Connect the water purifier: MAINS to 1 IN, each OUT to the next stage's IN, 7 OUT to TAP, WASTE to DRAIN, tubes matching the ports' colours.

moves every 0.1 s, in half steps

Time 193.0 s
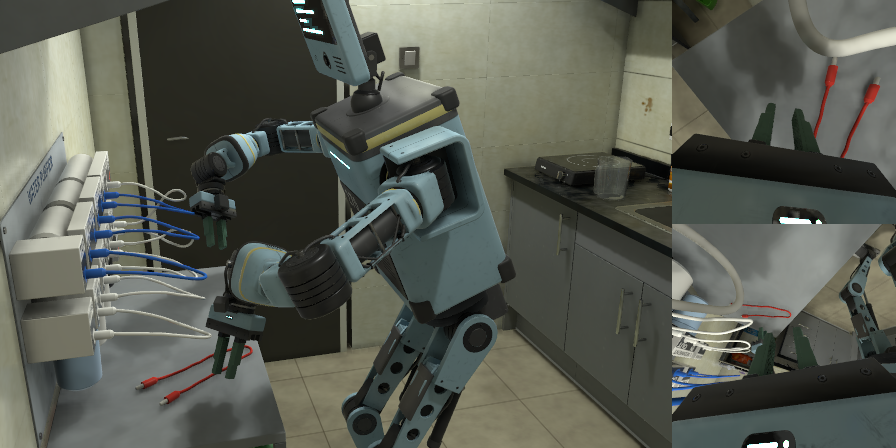C518 R424641648515574434565543563026e451594752 L440677553477590463417501555025e491606508

L431508482
L427502482
L426500481
L431502482
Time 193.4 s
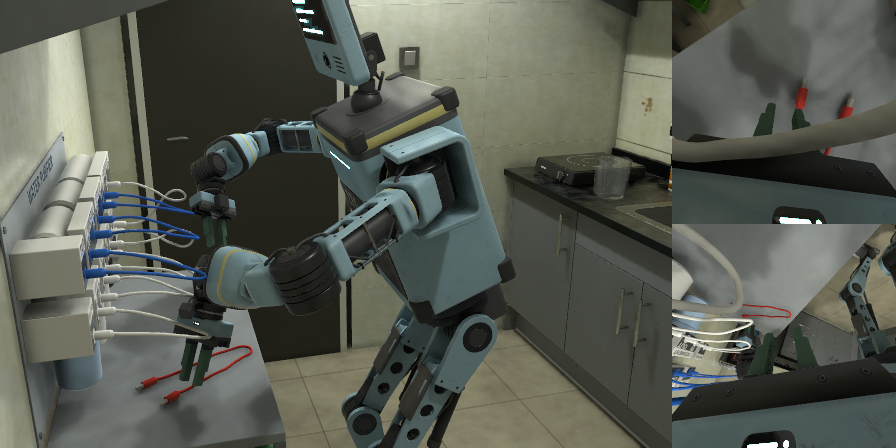C518 R424641648515574434565543563026e451594752 L425678548477590463417501555025e486606512

L441502484
L456500488
L470500493
L484500495
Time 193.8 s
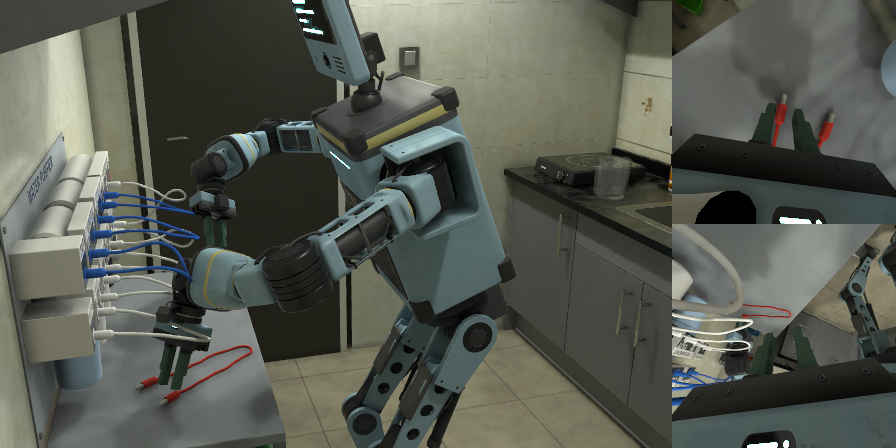C518 R424641648515574434565543563026e451594752 L416678546476590464417501555025e483607515

hold
hold
hold
L501508502498500501500
L502518503498502501500
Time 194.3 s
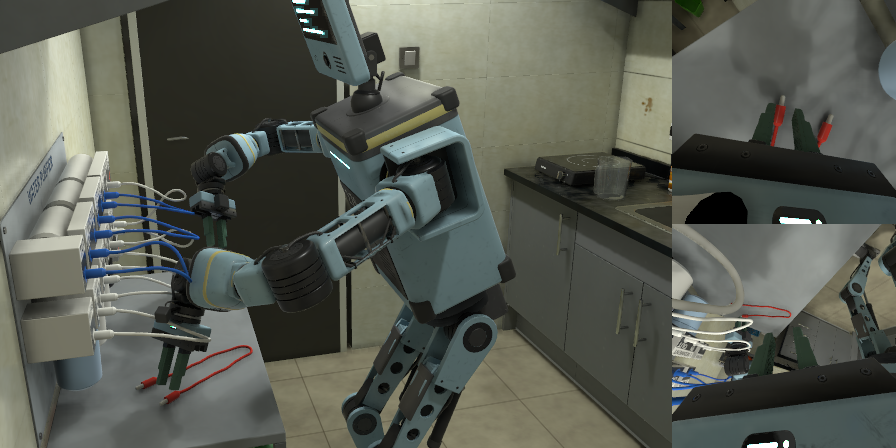C518 R424641647515574434565543563026e451594752 L416678546476590463417500555025e483607515

L504528505498502501500
L502532503e498510507
L504526502
L500514500
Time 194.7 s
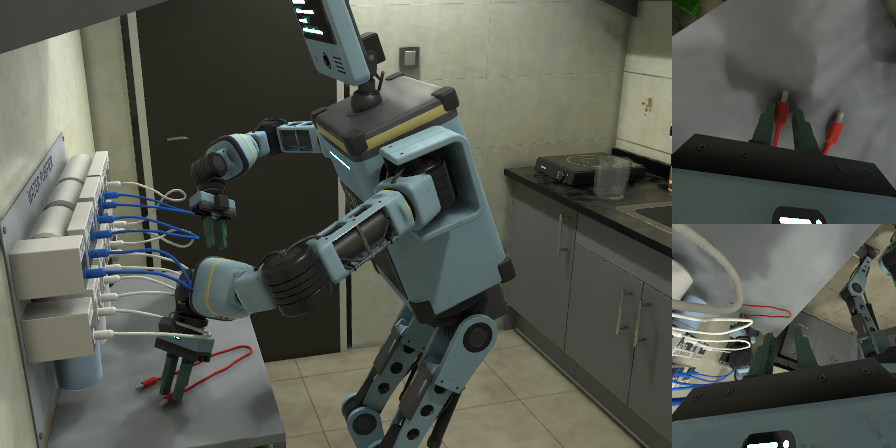C518 R424641647515574434565543563026e451594752 L416684547475589463417500556025e482609517

hold
L500502500
hold
hold
hold
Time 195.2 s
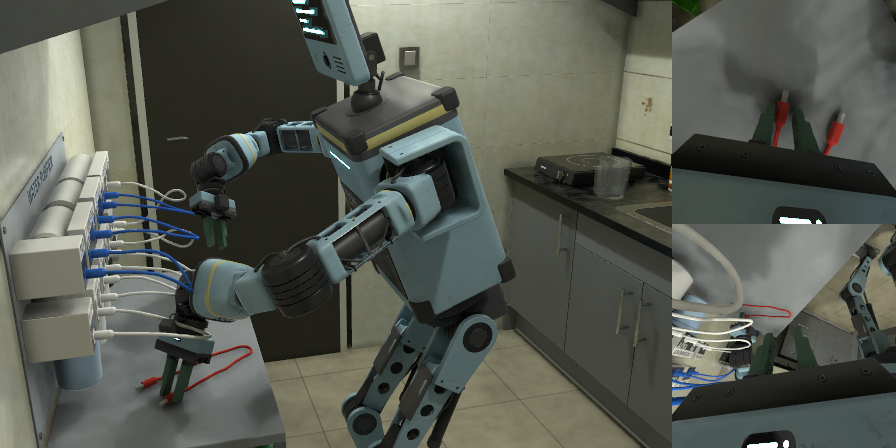C518 R424641648515574434565543563026e451594752 L416685547475589463417500556025e482610517

R500500500500500500540 L500502500500500500475
R500500500500500500540
R500500500500500500540
R500500500500500500540
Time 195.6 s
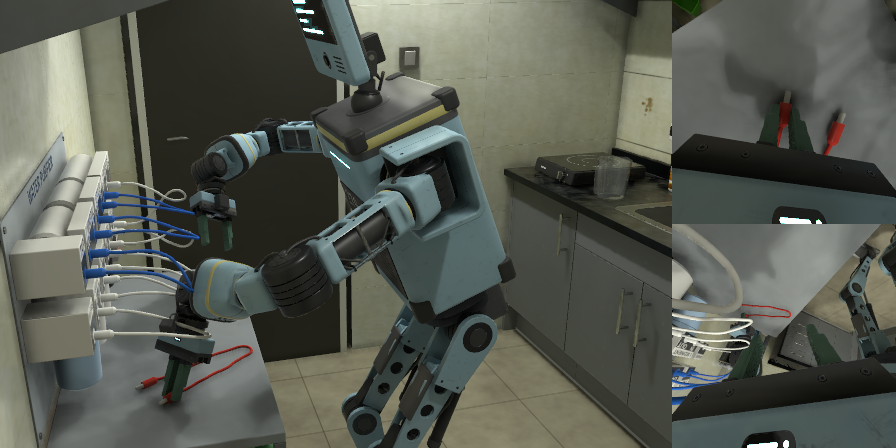C518 R424641648515574434565543563068e451594752 L417685547475589462417500556014e482610517

R500500500500500500539
hold
hold
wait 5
L500498500
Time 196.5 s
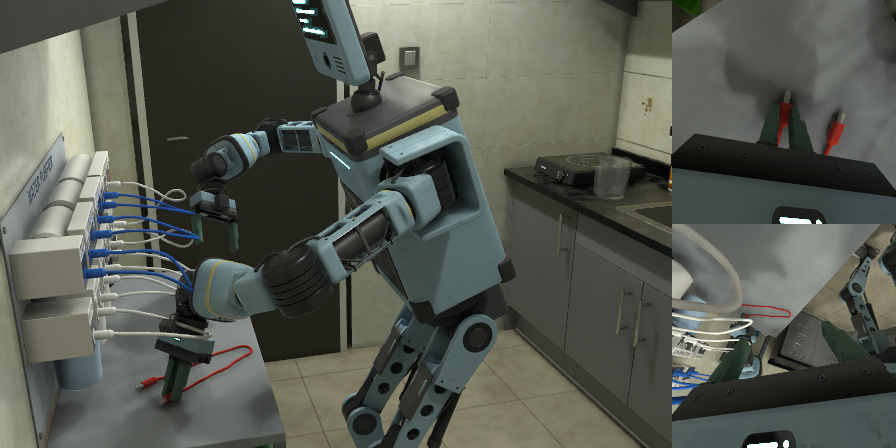C518 R424641648515574434565543563100e451594752 L417685547475589462417500556014e482610517

L503494500
L506490501
R506500501 L512488503
R514500505 L519486506
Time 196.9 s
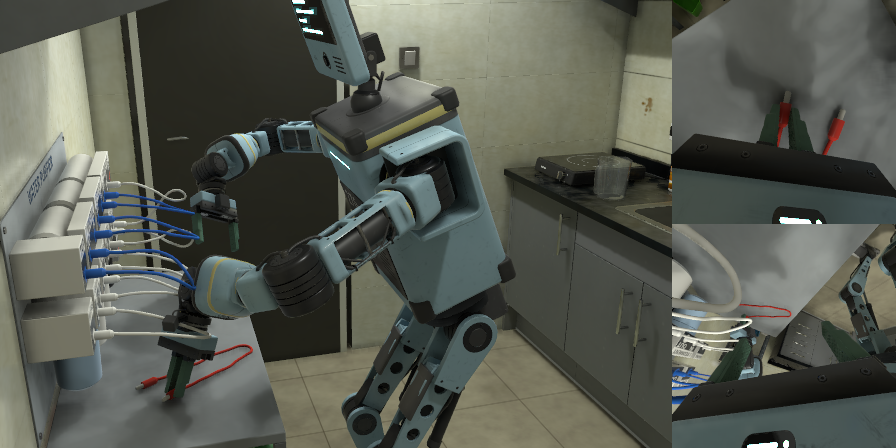C518 R425641648515574434565543563100e452594752 L419683547475589463417500556014e483609516

R522500506 L526486505
R529500508 L534486509
R533500508 L543486510
R534500509 L548486514e515492484
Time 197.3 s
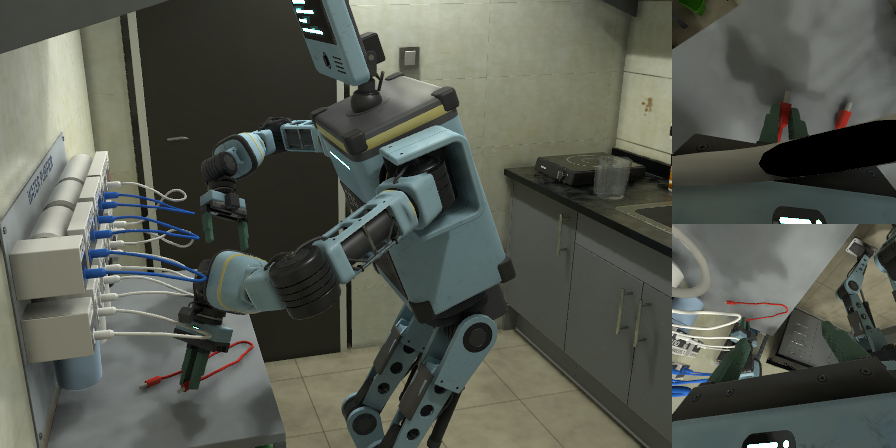C518 R431641649515574434565543563100e455594755 L427680549475589463417500556014e486608513

R532500509 L555488514e515492484
R525500506 L556486515e516496485
R517502502 L559484516e516498485
R508500501 L552476516500502500500
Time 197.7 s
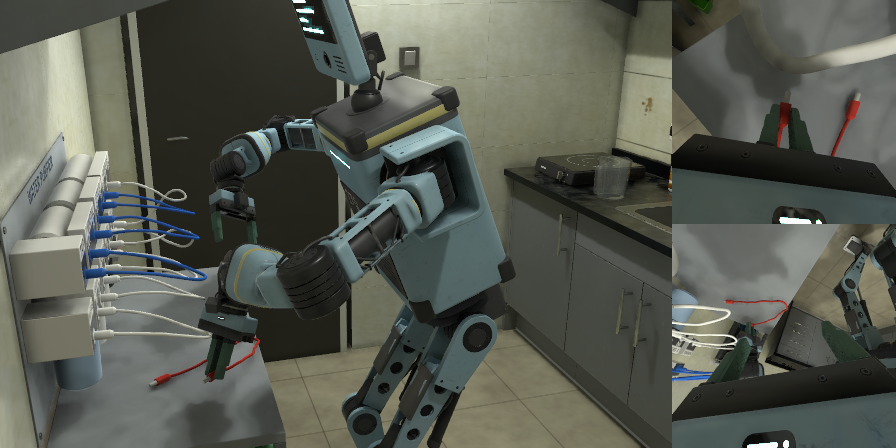C518 R436641650515574434565543563100e458593758 L439676553475589463417500556014e490607509

L545470514
L535460514500502500500
L527452512500504500500
L520444513500506500500
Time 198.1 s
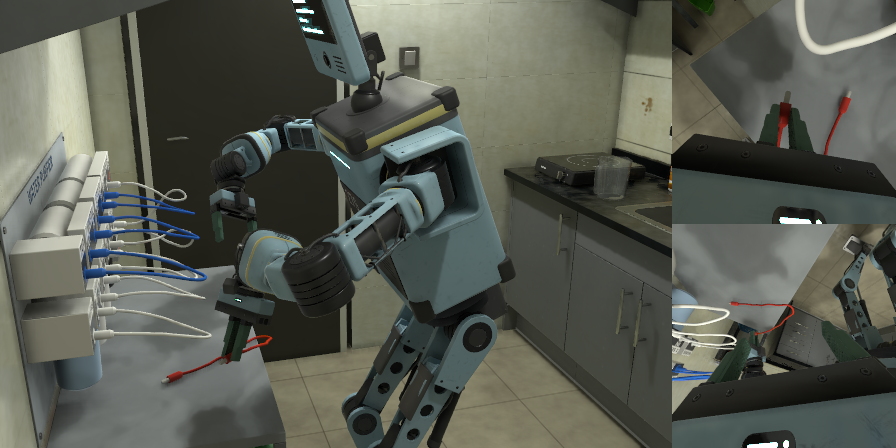C518 R436641651515574434565543563100e458593758 L446666556473589464419499559014e492605506

L511436512500506500500e497466492
L503428510500508500500e494458492
L494422512501510502500e494458495
L491420514503512500500e493460498
